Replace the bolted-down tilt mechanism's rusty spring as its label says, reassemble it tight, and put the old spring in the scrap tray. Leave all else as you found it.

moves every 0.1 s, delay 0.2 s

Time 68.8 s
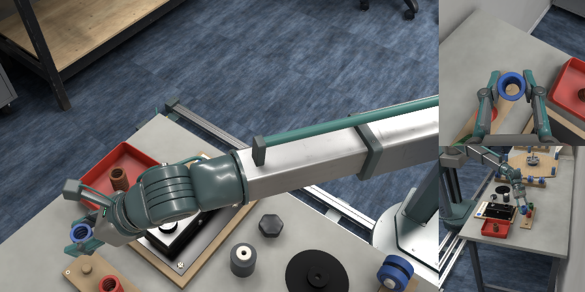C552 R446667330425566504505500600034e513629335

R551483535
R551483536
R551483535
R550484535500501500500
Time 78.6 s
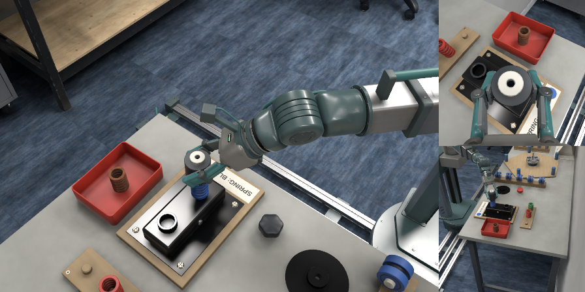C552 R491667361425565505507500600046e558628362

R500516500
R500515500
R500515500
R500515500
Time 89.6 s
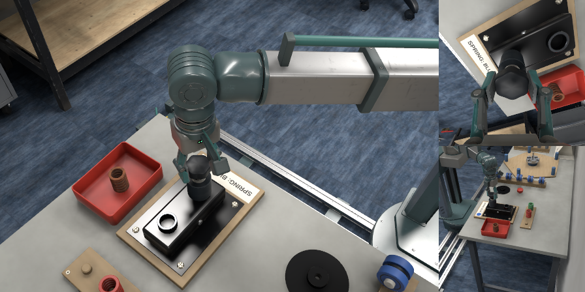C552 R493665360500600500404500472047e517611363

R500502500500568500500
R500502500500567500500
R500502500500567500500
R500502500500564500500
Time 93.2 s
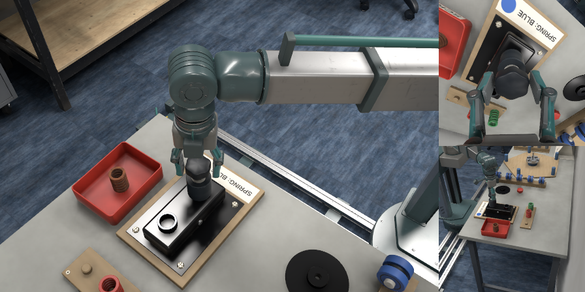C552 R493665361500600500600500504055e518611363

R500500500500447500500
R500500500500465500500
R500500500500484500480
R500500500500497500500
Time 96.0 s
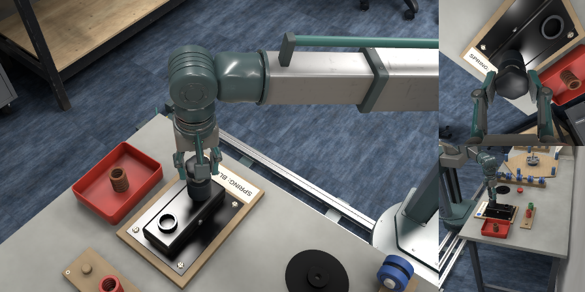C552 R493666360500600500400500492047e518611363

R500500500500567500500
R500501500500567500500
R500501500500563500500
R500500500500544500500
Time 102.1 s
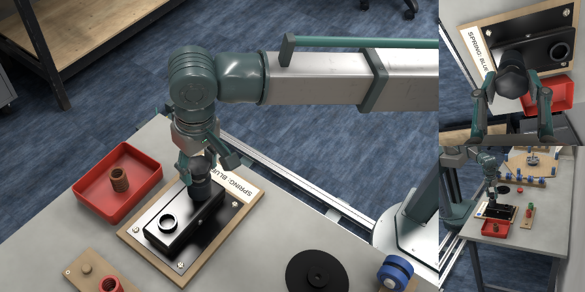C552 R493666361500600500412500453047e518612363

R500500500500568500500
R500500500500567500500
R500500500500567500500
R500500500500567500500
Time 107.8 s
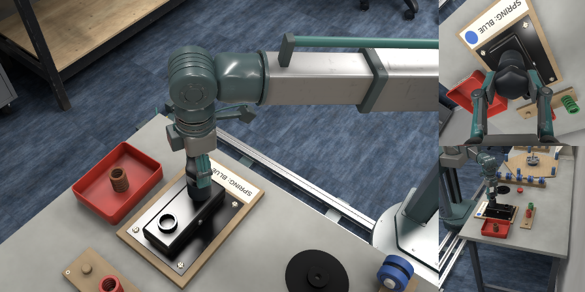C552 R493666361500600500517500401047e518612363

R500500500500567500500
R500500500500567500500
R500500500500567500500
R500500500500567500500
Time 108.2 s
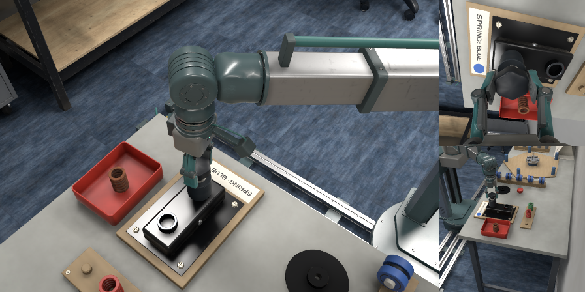C552 R493666361500600500439500421047e518612363

R500500500500567500500
R500500500500568500500
R500500500500568500500
R500500500500567500500
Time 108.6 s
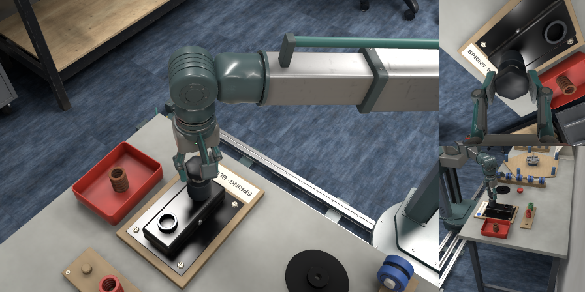C552 R493666361500600500400500492047e518612363

R500500500500567500500
R500500500500567500500
R500500500500564500500
R500500500500544500500
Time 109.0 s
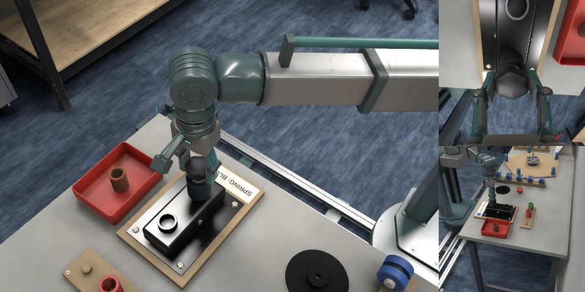C552 R493666361500600500428500569047e518612363

R500500500500522500500
hold
hold
hold
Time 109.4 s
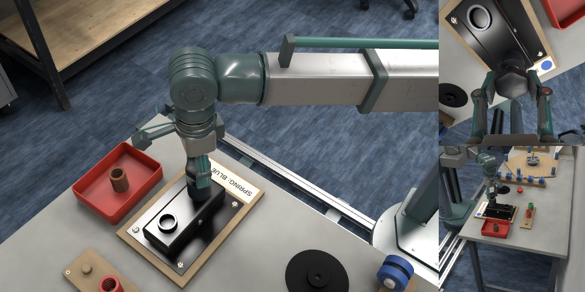C552 R493666361500600500469500595047e518612363

R500500500500498500510
R500500500500495500508
R500500500500485500500
R500500500500473500500
R500500500500457500500
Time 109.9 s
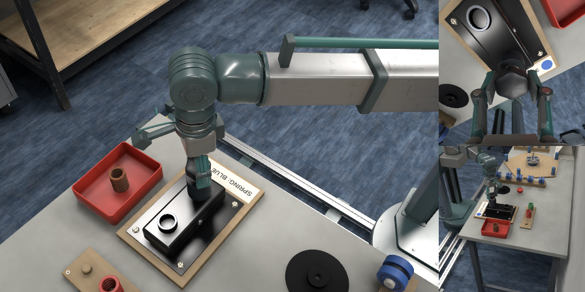C552 R493666361500600500465500594055e518612363

R500500500500444500500
R500500500500436500500
R500500500500434500500
R500500500500433500500
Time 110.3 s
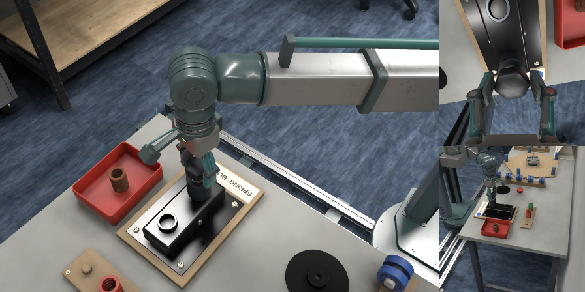C552 R493666361500600500421500562055e518612363

R500500500500433500500
R500500500500433499500
R500500500500433499500
R500500500500433500500
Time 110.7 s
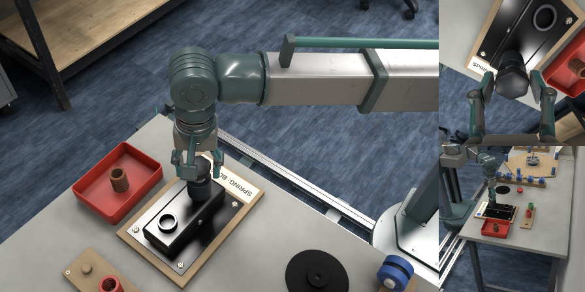C552 R493666360500600500400500494055e518612363

R500500500500433500500
R500500500500433500500
R500500500500433500500
R500500500500433500500
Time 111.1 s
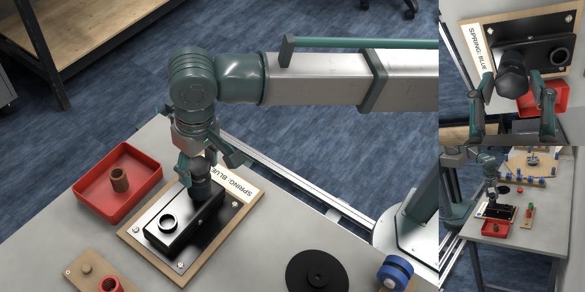C552 R493666361500600500438500422055e518612363

R500500500500433500500
R500500500500433500500
R500500500500433500500
R500500500500433500500
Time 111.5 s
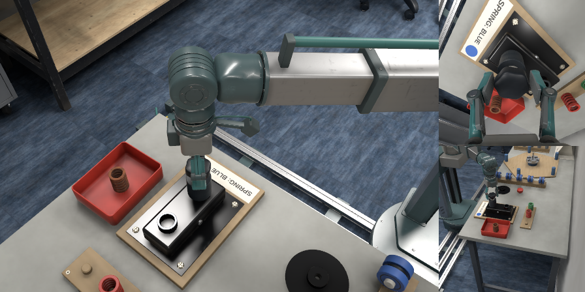C552 R493666361500600500526500403055e518612363

R500500500500435500500
R500500500500444500500
R500500500500456500500
R500500500500474500500
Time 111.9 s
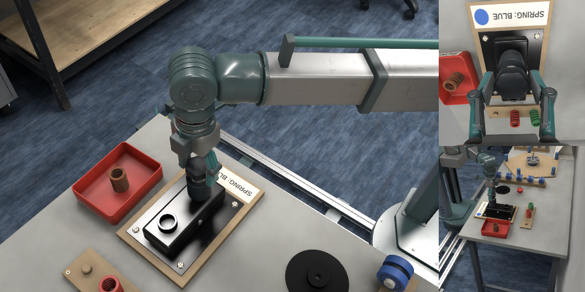C552 R493666361500600500583500445055e518612363

hold
R500500500500497500500
hold
hold
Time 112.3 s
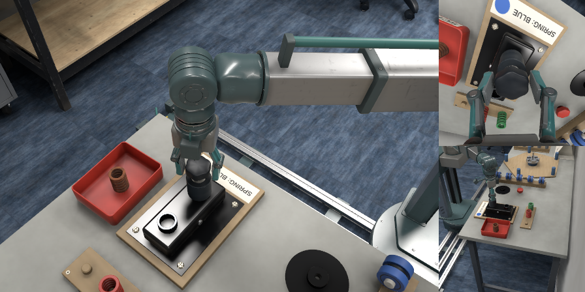C552 R493666361500600500598500482055e518612363

R500500500500500500480
hold
hold
hold
hold
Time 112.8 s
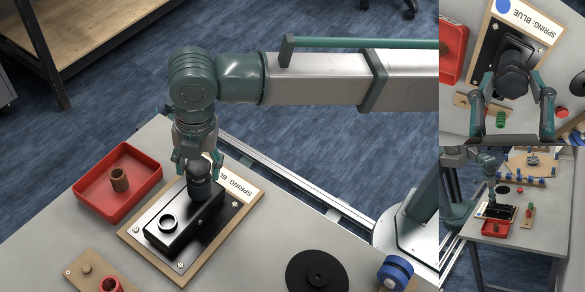C552 R493666361500600500598500482048e518612363

hold
R500500500500503500500
R500500500500518500500
R500500500500535500500
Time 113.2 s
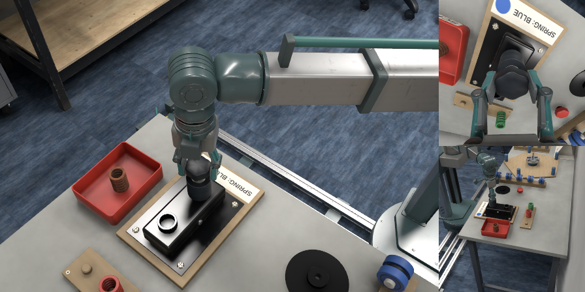C552 R493666361500600500598500482047e518612363

R500500500500551500500
R500500500500560500500
R500500500500565500500
R500500500500567500500
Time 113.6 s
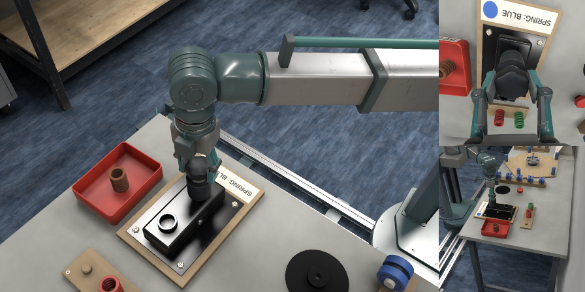C552 R493666361500600500581500441047e518612363

R500500500500568500500
R500500500500567500500
R500500500500567500500
R500500500500567500500
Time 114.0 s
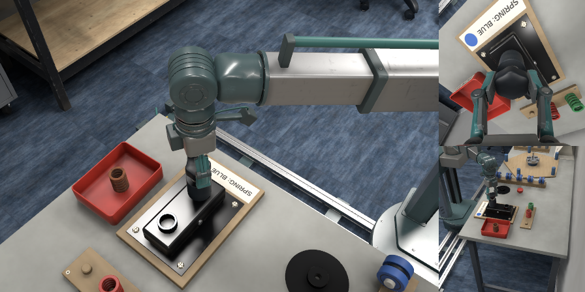C552 R493666361500600500511500401047e518612363

R500500500500567500500
R500500500500567500500
R500500500500567500500
R500500500500568500500
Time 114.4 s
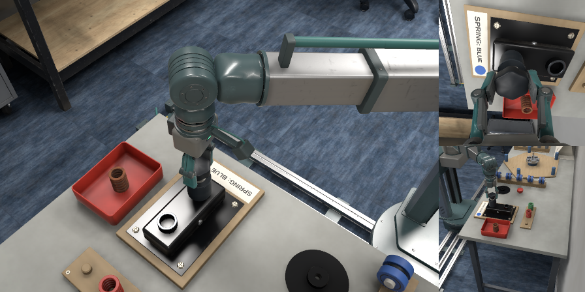C552 R493666361500600500434500425047e518612363

R500500500500568500500
R500500500500567500500
R500500500500567500500
R500500500500567500500
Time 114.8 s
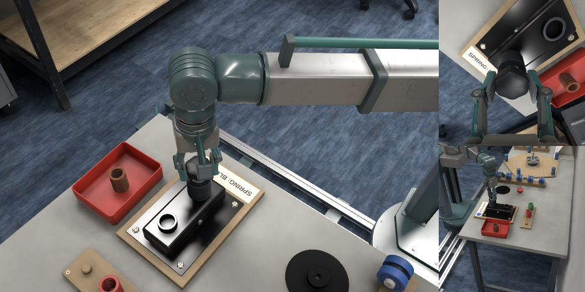C552 R493666361500600500400500499047e518612363

R500500500500567500500
R500500500500564500500
R500500500500546500500
R500500500500524500500
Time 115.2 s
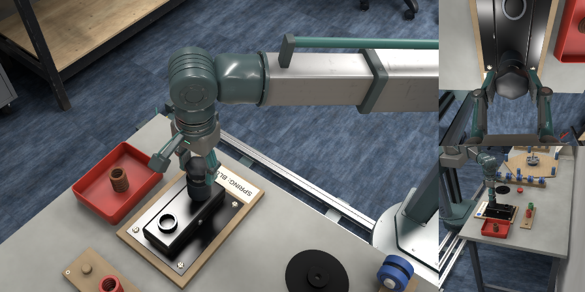C552 R493666360500600500430500572047e518612363

hold
hold
hold
R500500500500504500526
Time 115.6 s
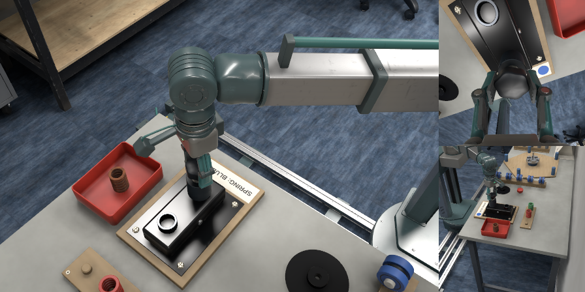C552 R493666360500600500452500588045e518612363

hold
hold
hold
hold
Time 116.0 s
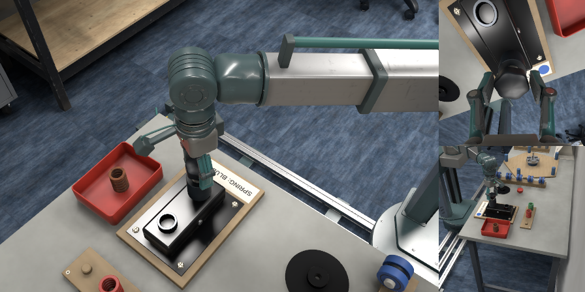C552 R493666361500600500454500589067e518612363

hold
R500499500
R500493500
R501484500500500500524
R504470500500500501500
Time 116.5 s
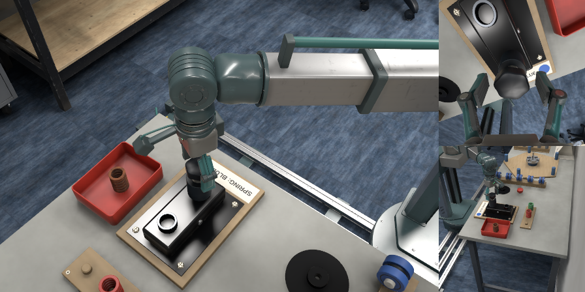C552 R493666360500600500455500589072e518612363

R509459501499499503500
R515457502499498509500
R521461503499496514500
R523468503499496516500
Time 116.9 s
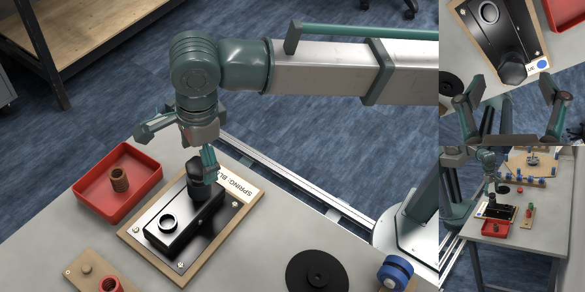C552 R495655361497600500455499589092e522601364

R522474502499496515500
R516482502499497511500
R511488501499498507500
R505494501500499504500
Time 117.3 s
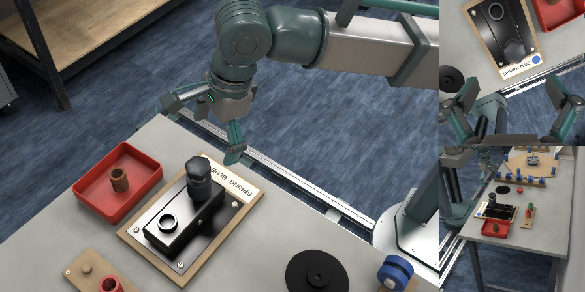C552 R502644361481598498452492587096e537595365

R502498500
hold
hold
hold
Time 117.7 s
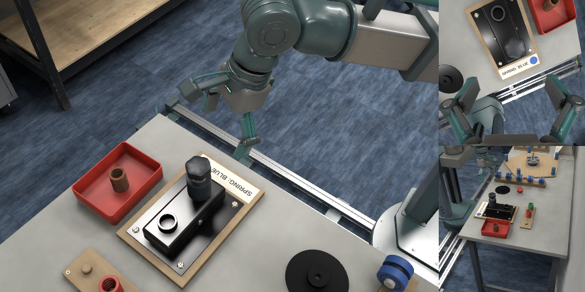C552 R505641362474597497451489586096e543593366

hold
hold
hold
hold
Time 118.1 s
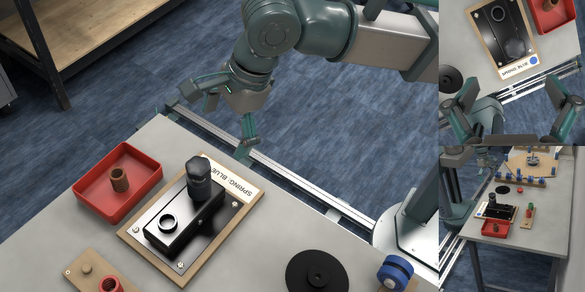C552 R505641362474597498451489586096e543593366

hold
hold
hold
hold
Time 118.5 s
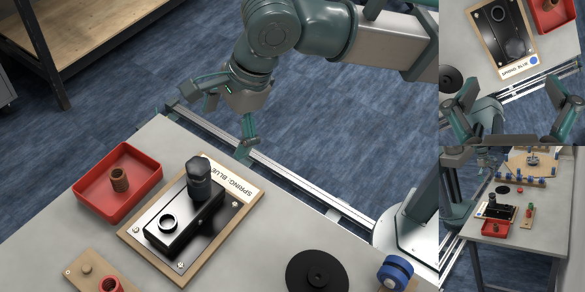C552 R505641362474597498451489586096e543593366

done
